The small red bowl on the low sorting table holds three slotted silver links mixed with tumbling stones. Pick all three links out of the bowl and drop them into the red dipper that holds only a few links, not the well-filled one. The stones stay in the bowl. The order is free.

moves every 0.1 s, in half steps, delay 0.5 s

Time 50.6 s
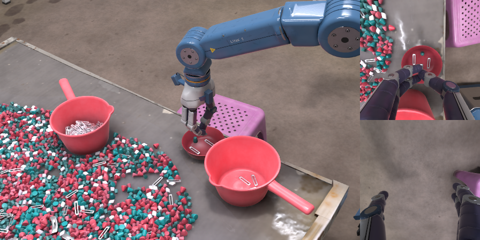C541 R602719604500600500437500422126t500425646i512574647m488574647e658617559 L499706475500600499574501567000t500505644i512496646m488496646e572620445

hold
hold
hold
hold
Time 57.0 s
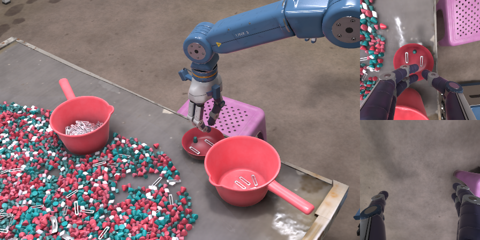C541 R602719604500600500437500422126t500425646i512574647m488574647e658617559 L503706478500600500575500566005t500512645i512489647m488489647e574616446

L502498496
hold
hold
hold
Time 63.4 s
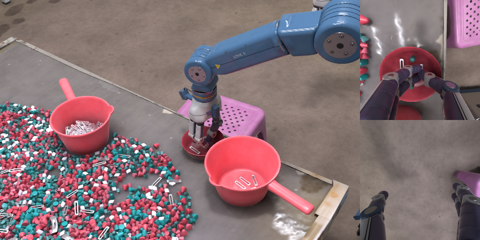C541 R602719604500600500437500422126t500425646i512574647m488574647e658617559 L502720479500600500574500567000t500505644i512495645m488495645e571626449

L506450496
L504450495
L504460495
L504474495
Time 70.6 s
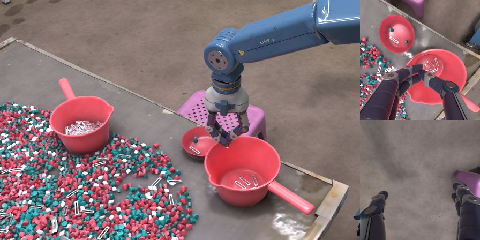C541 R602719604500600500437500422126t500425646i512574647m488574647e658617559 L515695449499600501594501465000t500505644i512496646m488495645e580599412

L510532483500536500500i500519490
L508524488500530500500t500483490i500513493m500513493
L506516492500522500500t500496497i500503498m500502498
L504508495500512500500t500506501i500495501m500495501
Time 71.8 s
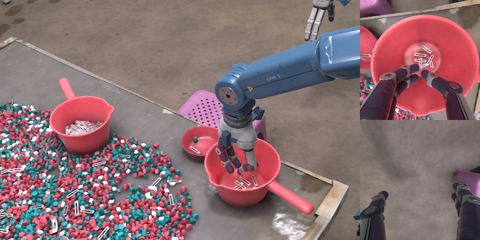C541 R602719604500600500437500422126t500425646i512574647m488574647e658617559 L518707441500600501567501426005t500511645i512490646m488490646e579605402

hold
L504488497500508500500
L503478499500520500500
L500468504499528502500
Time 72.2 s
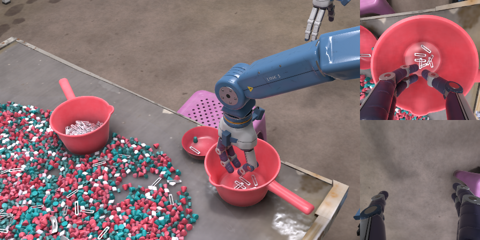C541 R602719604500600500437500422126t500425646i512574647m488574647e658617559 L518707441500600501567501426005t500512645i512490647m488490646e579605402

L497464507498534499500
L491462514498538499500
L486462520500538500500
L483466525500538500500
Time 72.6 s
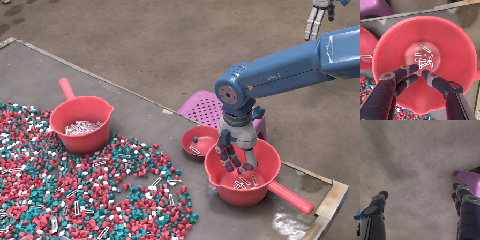C541 R602719604500600500437500422126t500425646i512574647m488574647e658617559 L518704441500600501560501420005t500512645i512490647m488490646e580605402

L482472529500538500500
L478478532500538500500
L477484533500538500500
L477490533500538500500
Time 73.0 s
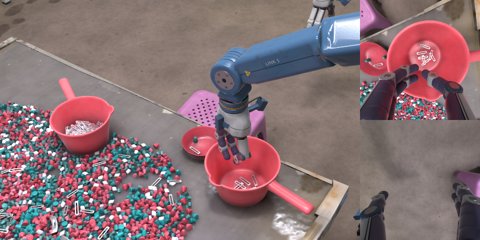C541 R602719604500600500437500422126t500425646i512574647m488574647e658617559 L515697445500600500536500407005t500512645i512490647m488490646e580601407

L476494535502538501500
L477498533501536503500
L477504533499536502500
L475508534500538500500
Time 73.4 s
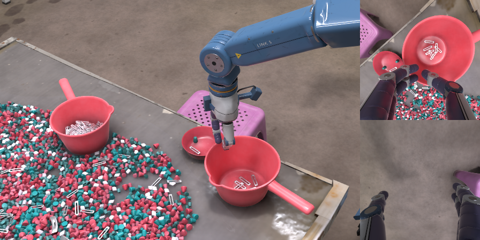C541 R602719604500600500437500422126t500425646i512574647m488574647e658617559 L510693452500600500512500401005t500512645i512490647m488490646e579600418

L477514533500538500500
L481518531502538501500
L482520529502538501500
L483524525499536502500
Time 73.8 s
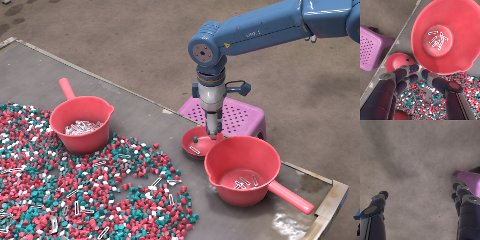C541 R602719604500600500437500422126t500425646i512574647m488574647e658617559 L504693461500600499481499402005t500512645i512490647m488489646e576604429

L487530523499538502500
L491530518502538501500
L494528513502536501500
L498520508499528502500
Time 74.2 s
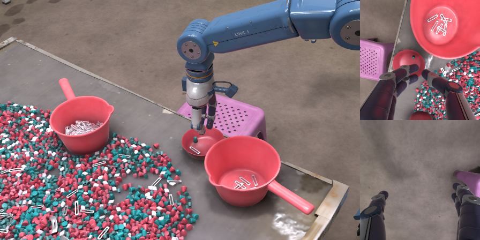C541 R602719604500600500437500422126t500425646i512574647m488574647e658617559 L499697467501600500457500410005t500512645i512490647m488489646e573613438

L503514504499520502500
L507506499500512500500
hold
hold
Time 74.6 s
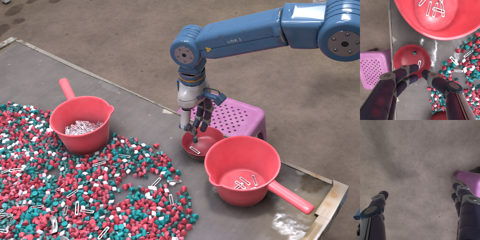C541 R602719604500600500437500422126t500425646i512574647m488574647e658617559 L495704472501600500434500425005t500512645i512490647m488489646e571623444

hold
hold
hold
hold
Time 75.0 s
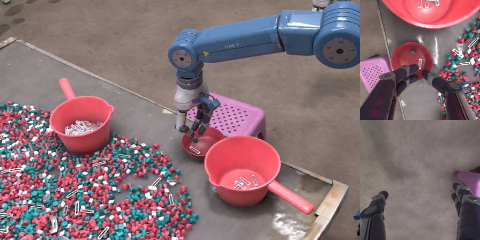C541 R602719604500600500437500422126t500425646i512574647m488574647e658617559 L495706473501600499427500432005t500512645i512490647m488489646e570627446

hold
hold
hold
hold
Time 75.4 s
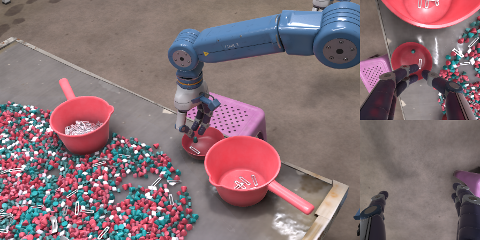C541 R602719604500600500437500422126t500425646i512574647m488574647e658617559 L495706473501600499427500432005t500512645i512490647m488489646e570627446

hold
hold
hold
hold
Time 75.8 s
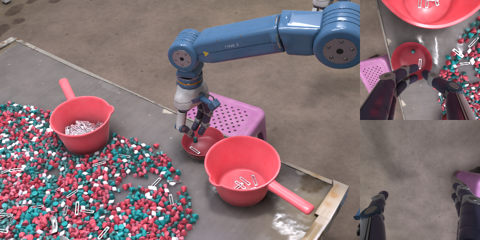C541 R602719604500600500437500422126t500425646i512574647m488574647e658617559 L495706473501600499427500432005t500512645i512490647m488489646e570627446

hold
hold
hold
hold
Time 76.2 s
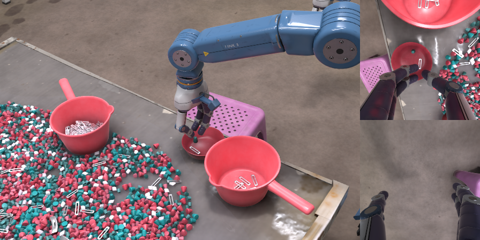C541 R602719604500600500437500422126t500425646i512574647m488574647e658617559 L495706473501600499427500432005t500512645i512490647m488489646e570627446

hold
hold
hold
hold
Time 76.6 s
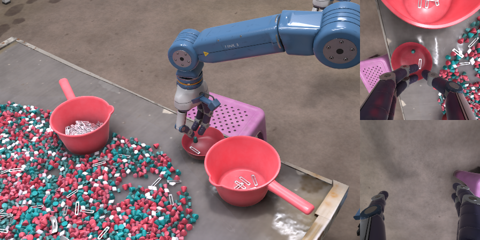C541 R602719604500600500437500422126t500425646i512574647m488574647e658617559 L495706473501600499427500432005t500512645i512490647m488489646e570627446

hold
hold
hold
hold
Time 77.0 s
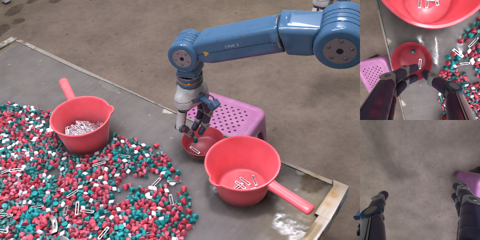C541 R602719604500600500437500422126t500425646i512574647m488574647e658617559 L495706473501600499427500432005t500512645i512490647m488489646e570627446

hold
hold
hold
hold
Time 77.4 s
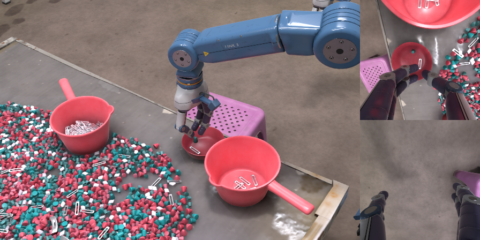C541 R602719604500600500437500422126t500425646i512574647m488574647e658617559 L495706473501600499427500432005t500512645i512490647m488489646e570627446

hold
hold
hold
hold
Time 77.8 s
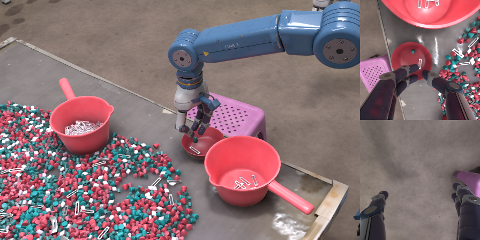C541 R602719604500600500437500422126t500425646i512574647m488574647e658617559 L495706473501600499427500432005t500512645i512490647m488489646e570627446

hold
hold
hold
hold
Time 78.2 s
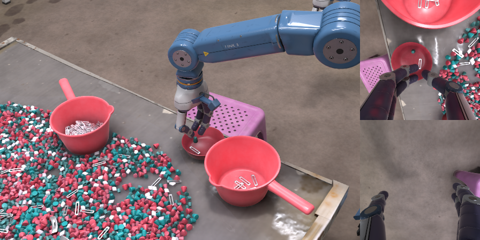C541 R602719604500600500437500422126t500425646i512574647m488574647e658617559 L495706473501600499427500432005t500512645i512490647m488489646e570627446

hold
L511516496501498503500
L512536499503498504500
L512548499
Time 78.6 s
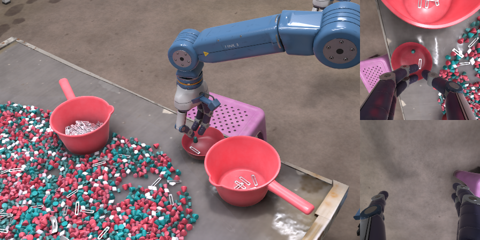C541 R602719604500600500437500422126t500425646i512574647m488574647e658617559 L495706473501600499427500432005t500512645i512490647m488489646e570627446

L508546497
L508538497
L509530495
L509522495
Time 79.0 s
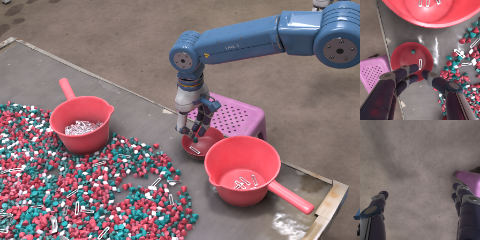C541 R602719604500600500437500422126t500425646i512574647m488574647e658617559 L495711473499600500427500431005t500512645i512490647m488489646e570627446

L509516495
L509508495
hold
Lt500496500i500504500m500504500
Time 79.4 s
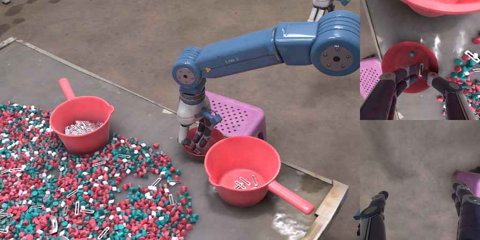C541 R602719604500600500437500422126t500425646i512574647m488574647e658617559 L495719474499600500427500431005t500512645i512490647m488489646e569632447

L511506496
Lm500504500
Lt500496500i500504500m500504500
Lt500491496i500506497m500507497
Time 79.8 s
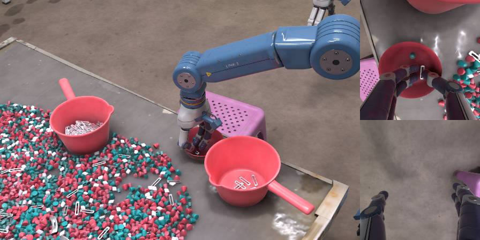C541 R602719604500600500437500422126t500425646i512574647m488574647e658617559 L495720474499600500427499431004t500511645i512490646m488490646e569634447

Lt500482490i500514493m500514493
Lt500475484i500519489m500520489
Lt500476485i500519490
L512500494
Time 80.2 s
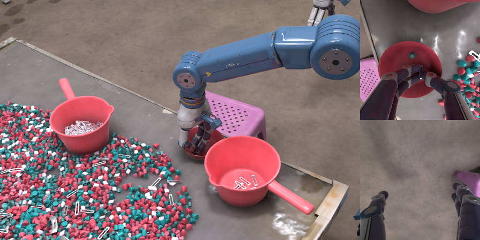C541 R602719604500600500437500422126t500425646i512574647m488574647e658617559 L495720474499600500427499431000t500507645i512494646m488494646e569634447

L512490494
L510476494
L509462495
L509454495
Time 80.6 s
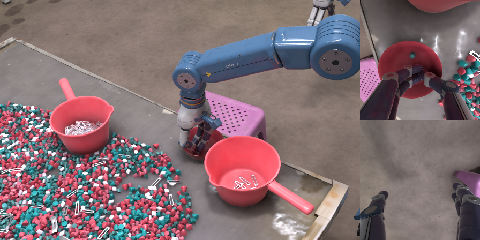C541 R602719604500600500437500422126t500425646i512574647m488574647e658617559 L495720474499600500427499431000t500505644i512495645m488496646e569634447

L509450495
L509450495
L510460494
L510474494
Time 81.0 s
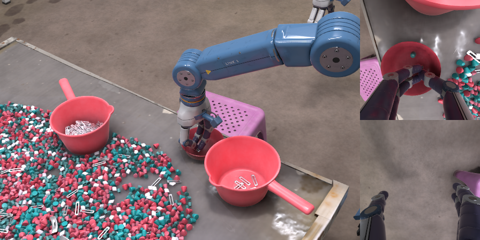C541 R602719604500600500437500422126t500425646i512574647m488574647e658617559 L495717474499600500427500431000t500505644i512496645m488496646e570631446

hold
hold
hold
hold
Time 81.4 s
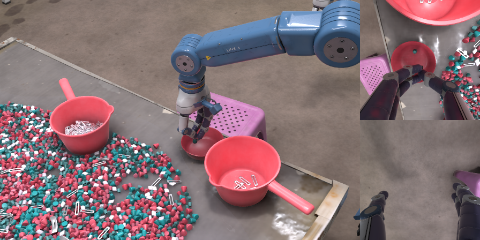C541 R602719604500600500437500422126t500425646i512574647m488574647e658617559 L495707474499600501427500431000t500505644i512496645m488496646e571625445

hold
L508498497
hold
hold
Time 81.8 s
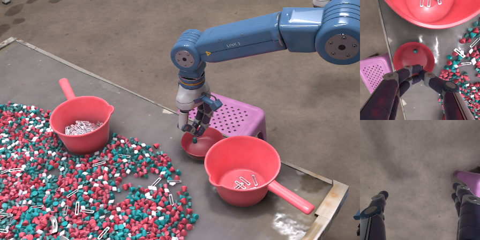C541 R602719604500600500437500422126t500425646i512574647m488574647e658617559 L495706474499600500427500431000t500505644i512496645m488496646e571624445

hold
hold
hold
hold
